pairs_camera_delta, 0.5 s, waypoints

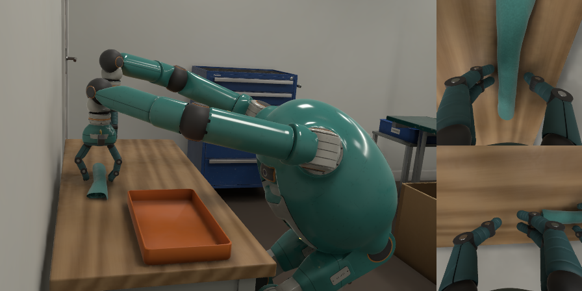R -342 -30 1510, -7 97 23, 25 24 -94, 25, tips 0 -22 145, 12 21 147, -12 20 147. L -334 82 1334, -7 97 22, -97 -1 -26, 50, tips 0 34 146, 12 -33 147, -12 -33 146. Base. Camera 422, 7 -97 -22

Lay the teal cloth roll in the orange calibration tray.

R: grip=-1 thumb thumb_x=+0 thumb_y=+0 thumb_z=+0 index index_x=+0 index_y=+0 index_z=+0 middle middle_x=+0 middle_y=+0 middle_z=+0 | L: position x=+0 y=+4 z=+1 grip=-9 thumb thumb_x=+0 thumb_y=-5 thumb_z=+0 index index_x=+0 index_y=+5 index_z=+0 middle middle_x=+0 middle_y=+5 middle_z=+0
